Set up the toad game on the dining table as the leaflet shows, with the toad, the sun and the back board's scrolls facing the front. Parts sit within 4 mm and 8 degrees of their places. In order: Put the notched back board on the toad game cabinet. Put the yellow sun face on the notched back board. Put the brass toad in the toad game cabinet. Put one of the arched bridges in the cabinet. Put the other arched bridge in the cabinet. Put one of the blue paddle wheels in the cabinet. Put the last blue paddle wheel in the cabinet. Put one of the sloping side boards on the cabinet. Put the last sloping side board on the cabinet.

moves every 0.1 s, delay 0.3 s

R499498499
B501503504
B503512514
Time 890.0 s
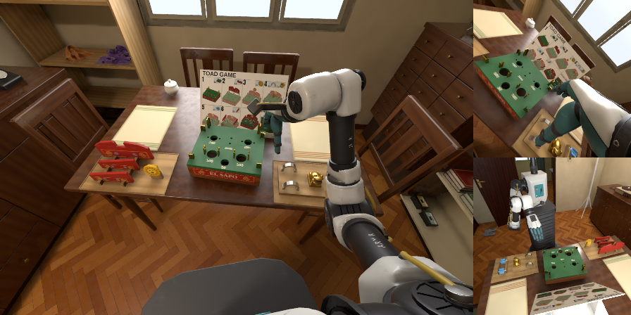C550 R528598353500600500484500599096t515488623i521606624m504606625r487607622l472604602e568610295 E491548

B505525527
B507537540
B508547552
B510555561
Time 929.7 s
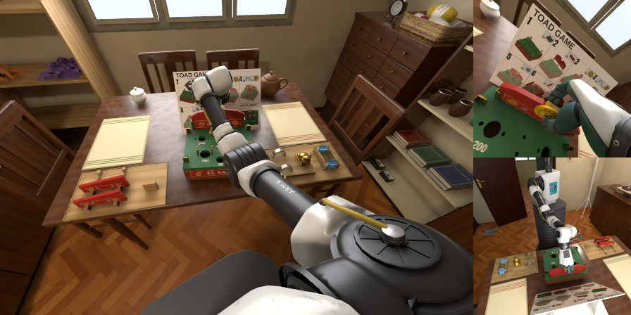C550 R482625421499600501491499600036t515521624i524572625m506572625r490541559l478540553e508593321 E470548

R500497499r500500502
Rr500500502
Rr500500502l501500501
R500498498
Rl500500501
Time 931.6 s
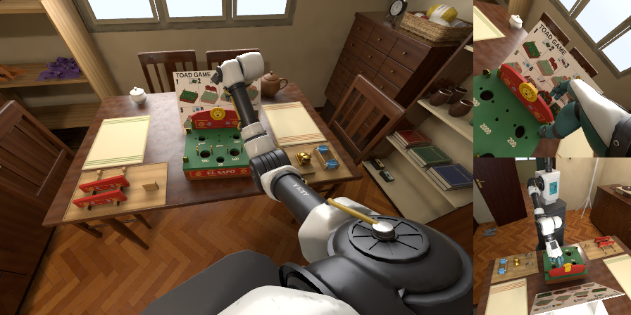C550 R501612414501600504461497592068t515505624i523588625m506588625r490540566l478539560e525600322 E470548

R544503483501479499500
R544503483501479499500
R543502483501479499500
R544502482501479499500
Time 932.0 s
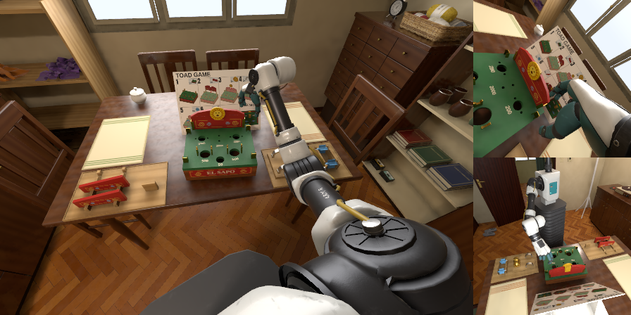C550 R518613408502600506435496576068t515505624i523588625m506588625r490540566l478539560e547603320 E470548

R543502483501479499500
R544503483501479499500
R544503484501479499500
R543503483501479499500
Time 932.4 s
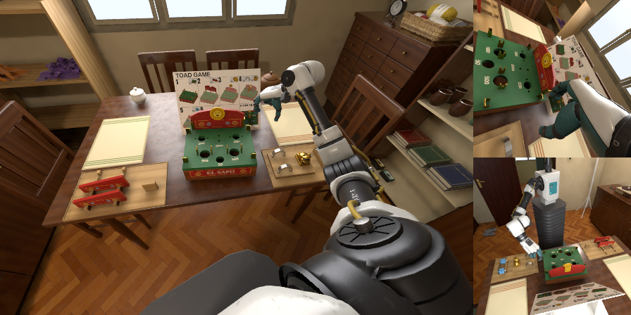C550 R535615401502600509416497554068t515505624i523588625m506588625r490540566l478539560e572598315 E470548

R544502483502479499500
R543502483501480499500
R543502483501480499500
R538504485501479499500
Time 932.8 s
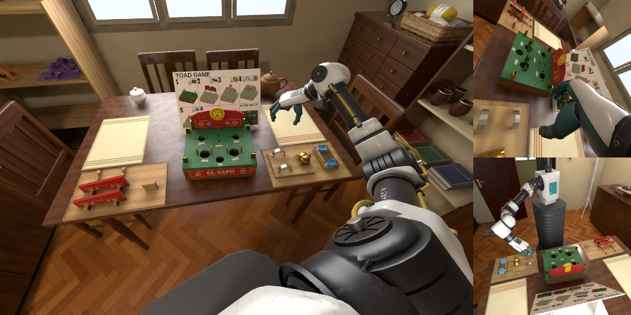C550 R552617395501599511404498527068t515505624i523588625m506588625r490540566l478539560e590586310 E470548

R530505488502479499500
R523513489501481499500
R522525490500487499500
R520538490500493499500
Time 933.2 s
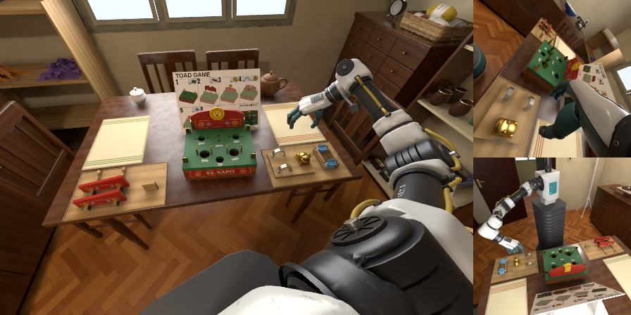C550 R568619390499599513400499500068t515505624i523588625m506588625r490540566l478539560e597576308 E470548

R516547492
R509546494
R504539497
R501526498
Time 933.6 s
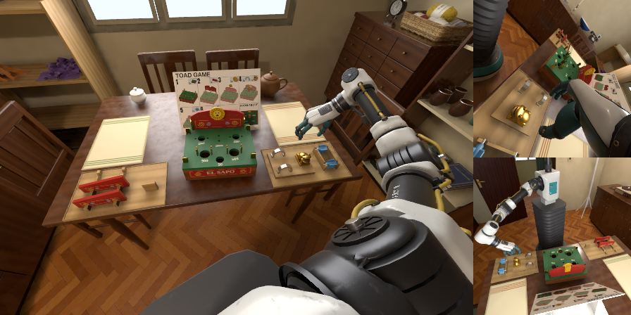C550 R577630387497599514401499483068t515505624i523588625m506588625r490540566l478539560e595579309 E470548

R499516498
R499507498
hold
hold
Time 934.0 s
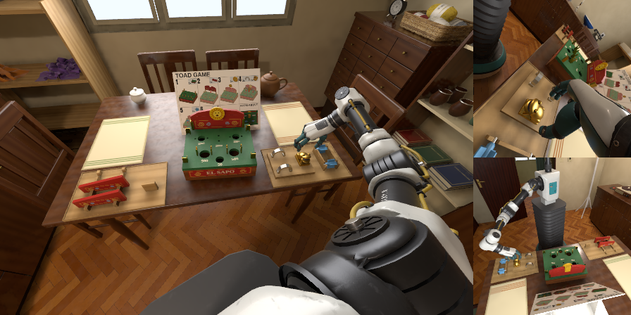C550 R578645386497599514401499483068t515505624i523588625m506588625r490540566l478539560e590586309 E470548

hold
R499508497500500499500t500505500i500494500m500495500
R498519496
R498527496t500505500i500494500m500495500
R498526498t500504500i500495500m500495500
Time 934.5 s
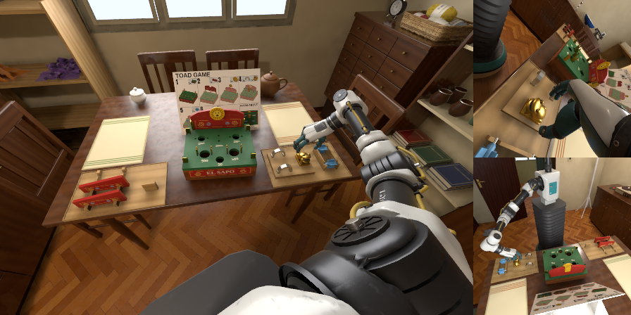C550 R578646386498599514401500484068t515505624i523588625m506588625r490540566l478539560e589587309 E470548

R499520498t500504500i500495500m500495500
R499514498t500504500i500495500m500495500
Rt500504500i500495500m500495500
R499500498t500504500i500496500m500495500
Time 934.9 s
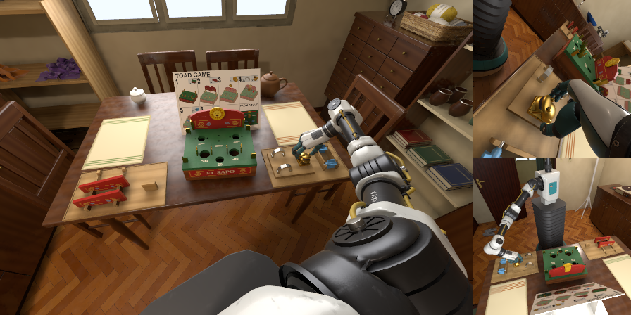C550 R578657385498599514401500484054t515511624i523580625m506581625r490540566l478539560e585591311 E470548

Rt500504500i500501500m500501500
Rt500504500m500502500
Rt500505500
Rt500500499m500499500
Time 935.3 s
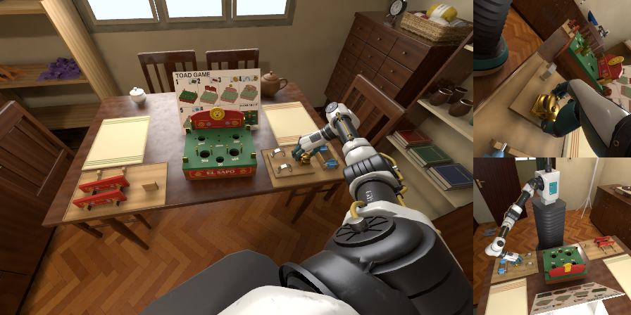C550 R578660386498599514401500483045t515516624i523575625m506576625r490540566l478539560e582593312 E470548

Rt501510499i500494500m500494499r500500499l501500499
Rt502520495i499489498m500489497r500500497l501500497
Rt502528493i499486498m500486496
Rr500500497l501500497
Rt502528492i499486497m499485496r500500497l501500498
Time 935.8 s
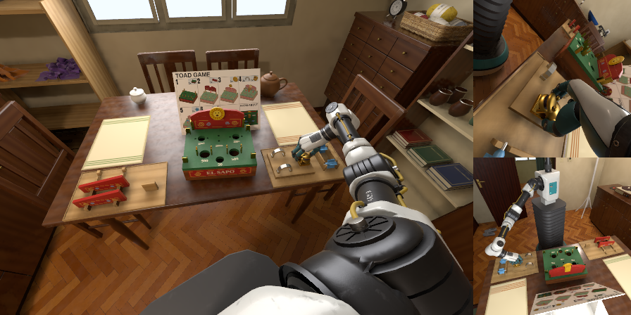C550 R578660386498599514401500483043t515519624i524576625m506577625r490540565l479539559e582593312 E470548

Rl500500498
Rr500500497l500500498
Ri499491499l500500498
R499497498t502528492m500484495r500501497l500501498
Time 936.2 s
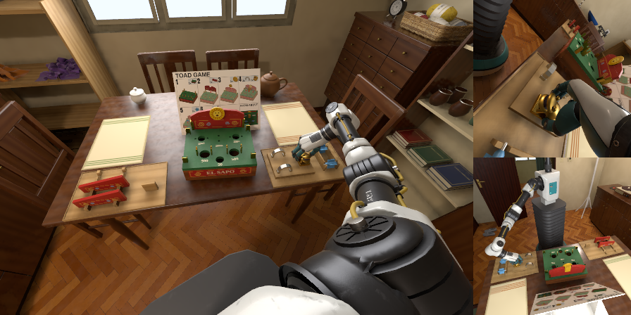C550 R578660386498599514401500483039t515520624i523573625m506576625r490540561l479539555e582593312 E470548

R499489498
R498478498
R494464500r499501499l500501499
R486457501
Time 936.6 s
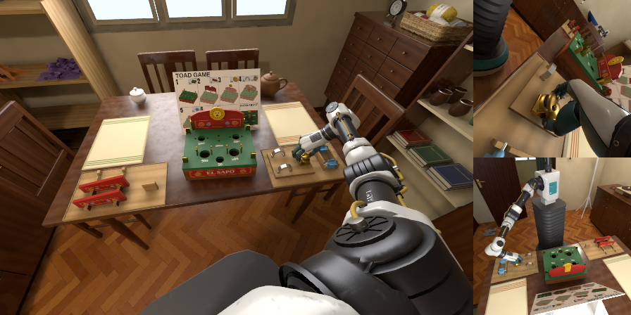C550 R578660385498599513401500483038t515521624i523572625m506576626r490540558l479540553e582593312 E470548

R473455502
R461459504t501527492r500501499l500501499
R451466507500501500500
R446474509500502500500
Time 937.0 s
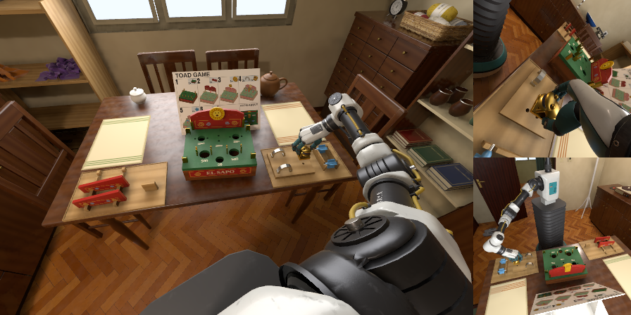C550 R575647386498599514401501483038t516522624i523572625m507577626r490541557l478541552e588589309 E470548

R442481509500502500500
R443486509500502501500
R441489509500502501500
R441491510500502500500
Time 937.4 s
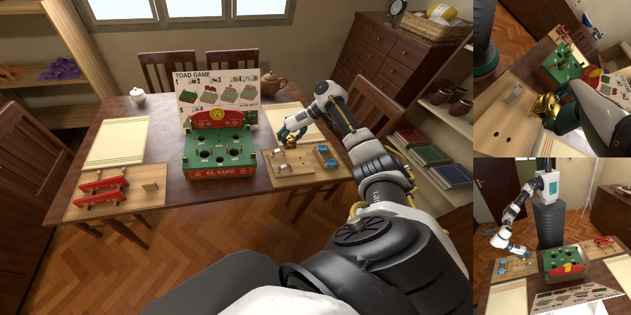C550 R556636389499599514401501485038t516522624i523572625m507577626r490542556l478542551e586590310 E470548

R442493509501502500500
R441494509
R442495509500502500500
R442494509
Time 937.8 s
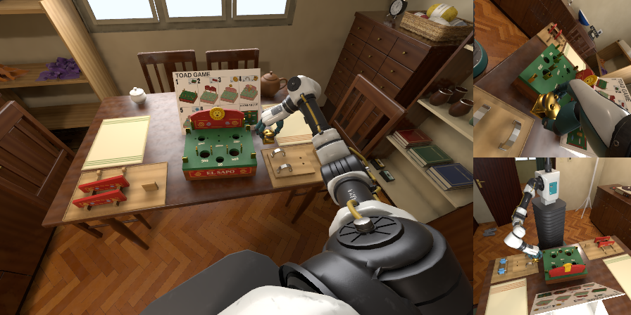C550 R533633394499599513401501488038t515522624i523572625m507577626r490542556l478542551e570598316 E470548

R442495509500502500500
R442497509501502500500
R445499509501502500500
R449501508
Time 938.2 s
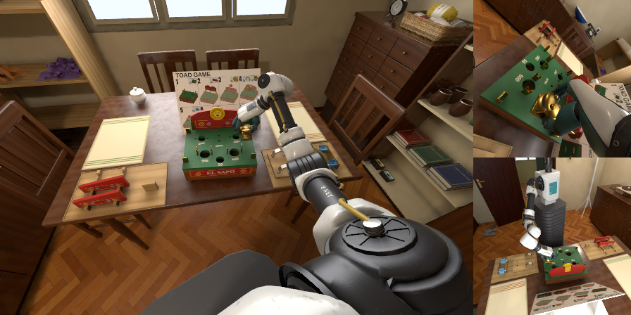C550 R510632398499599513401501490038t515522624i523572625m507577626r490542556l478542551e549601321 E470548

R460504505
R472507503t500526492i500490498m499483494r500501500
R486508501
R495505500
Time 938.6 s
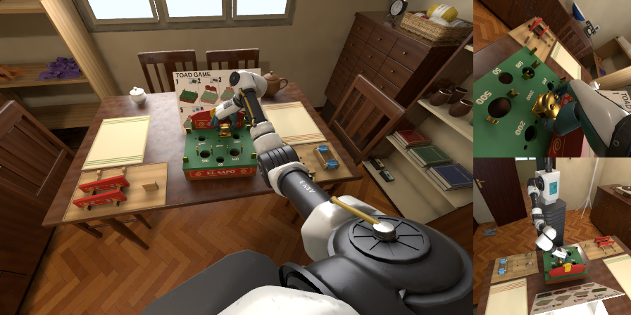C550 R489634402500599513400501492038t515522624i523572625m507577626r490542556l478542551e530598324 E470548

R500502498
hold
R500497498
hold
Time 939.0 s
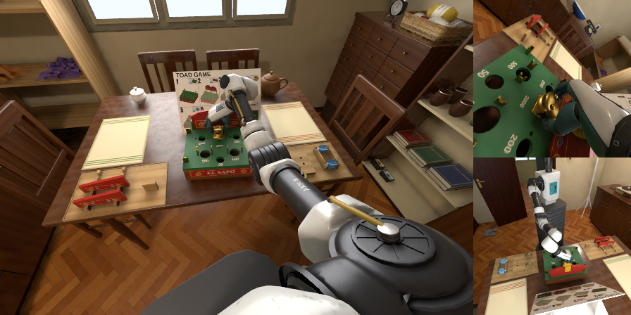C550 R484638403500599514400501492038t514522624i524572625m506577626r490543556l478542551e524595324 E470548

hold
R501496498498500501500
R502497499494500504500
R502498499493500504500
hold
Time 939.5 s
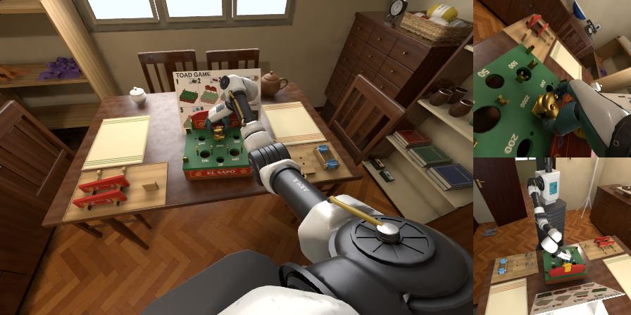C550 R484638403499599514400500492038t514522624i524572625m506577626r490543556l478542551e524596324 E470548

R499499498
R499499498t503526493
R500500497
R500501498
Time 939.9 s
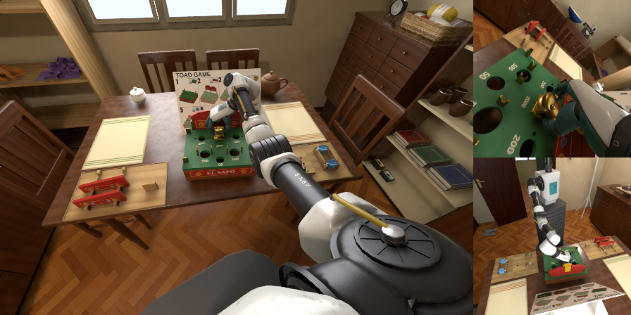C550 R485639403496600506400496492038t514522624i524572625m506577626r490543556l478542551e524591327 E470548

R500503498
R500503498
R500503497
R501503497
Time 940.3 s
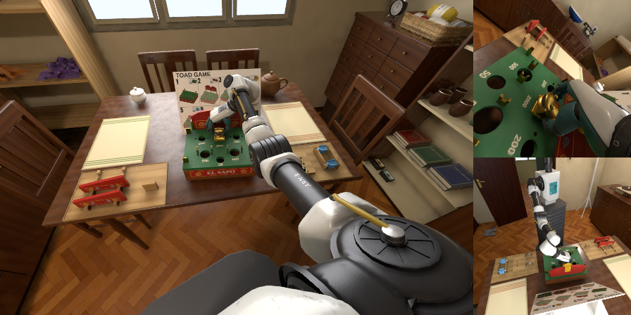C550 R485640403496600507400496492038t515521624i524572625m506577626r490543556l478542551e524591327 E470548

R500503498
hold
hold
R501498497500500500500t502525493i499491498
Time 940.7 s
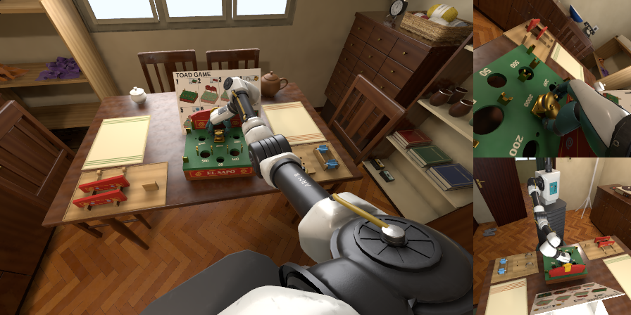C550 R485643403495600507400496492038t515521624i524572625m506577626r490543556l478542551e523591327 E470548

R501499498t501512498i499496499m500492498
R500498498t500499500i500501500m500501500
R500497498t500497500i500502500m500502500
Rt500496500i500504500m500504500
R500497498t500492500i500508500m500506499r500499502l500499502
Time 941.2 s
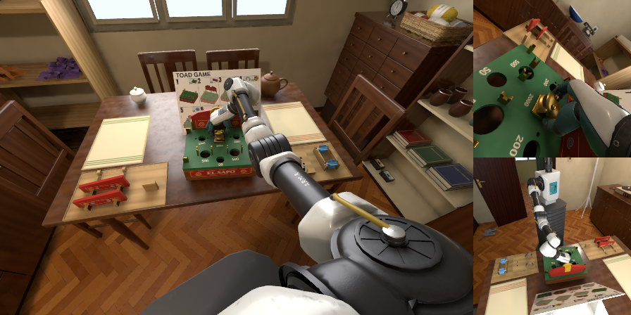C550 R485643403495600506400496492039t514521624i524572625m506577626r490543556l478542551e523590327 E470548

Rt501494500r500497504
Ri500504500m500499499r500498506l501498505
Ri500501500r500499503l501499503
Rm500497500r500500502l501498503
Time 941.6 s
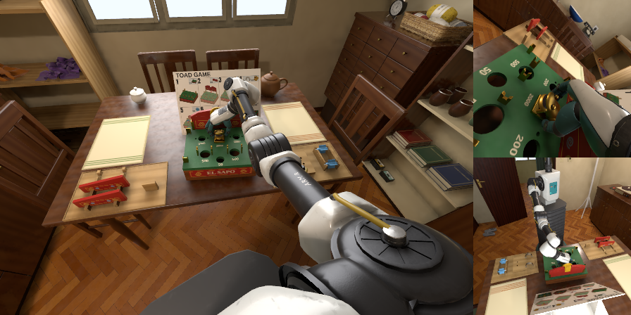C550 R485643403495600507400496492048t514516624i524577625m506582626r490543557l478542551e523590327 E470548

R500492498t500506500i500495500m500490500r500500505l500499504
R500480498t500505500m500490500
R504468497t500505500i500495500m500499500r500500503
R511459496t500504500i500496500m500503500
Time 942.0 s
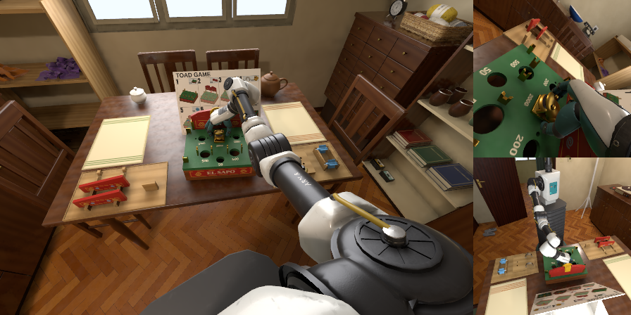C550 R485643403495600507400496492054t515513624i524580625m506581625r490540562l479540556e523590327 E470548

R517465495500504500500t500504500i500496500
R521478495499511500500t500504500i500501500m500502500
R522494494498517500500t500507499i500498500m500494499r500500499
R523499494498519500500t500501500m500495500r499500500
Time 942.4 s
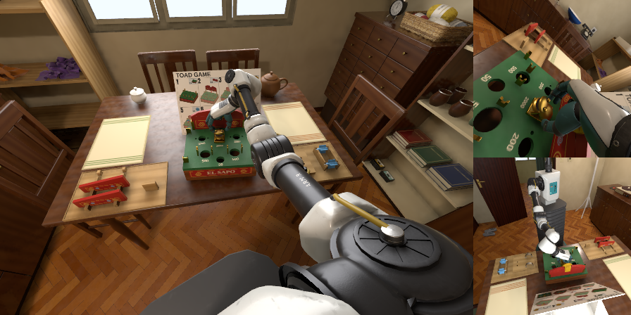C550 R486633403495600507400496492043t515519624i524576625m506577625r490540566l478539559e526592327 E470548

R525501494499520500500m500495500r499500500
R528502494499521501500t500503500i500498500m500499500r501500500
R531503493499521501500t501513497i499494499m500495498r501500498l501500498
R532504493499521500500t500503500i500498500m500498500r501500500l501500500
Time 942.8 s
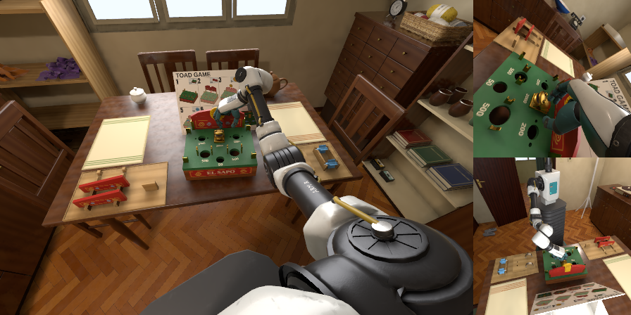C550 R495628401497600506401496512034t515524624i524572625m506574625r490540566l478539559e535600323 E470548

R532504493499521500500t499495501i500502501r500500501
R532504493499521500500m500501501
R533504493499520500500i500502500
R533505493498520500500t500498500
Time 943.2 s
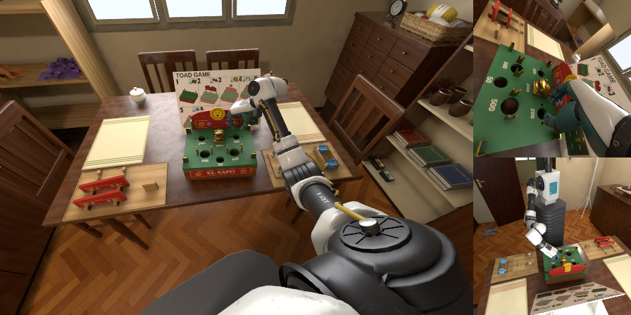C550 R507630399498600506408496539023t516531623i523568625m506570624r491540565l479539558e549607316 E470548

R533504493498521500500
R533504493499521500500
R532504493499521500500
R533504493499521500500
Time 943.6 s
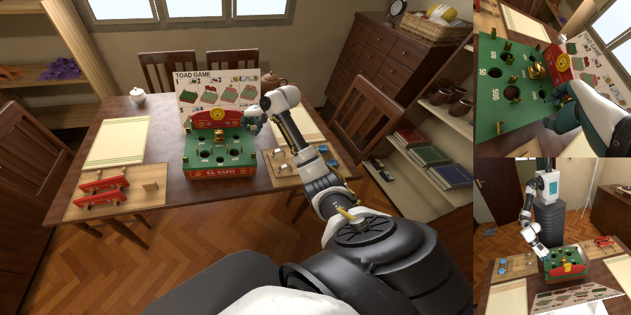C550 R520632397499600504423497563033t515523624i524571625m506571625r491540566l479539559e563610309 E470548

R532504494499521500500
R531504494499520500500
R527504494499521500500
R522504495499521500500
